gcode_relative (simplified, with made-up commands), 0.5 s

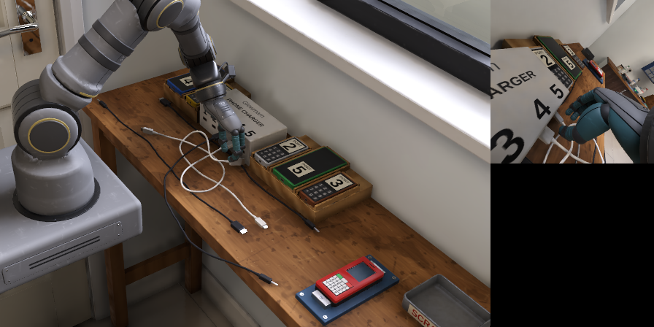R 434 0 839, 0 -1 -100, -1 -100 1, 20, tips 12 23 104, 18 56 106, 4 56 105. Base. Camera -267 -941 1689, 50 63 -60, 81 -59 5

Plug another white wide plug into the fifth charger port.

G91 G1 X5.1 Y-5.1 Z-9.9 A0.2 B-0.2 C-9.6 S17.4
M100 (thumb) 0.1 0.2 0.6
M100 (index) 0.0 0.0 -0.6
M100 (middle) 0.0 -1.3 -0.2
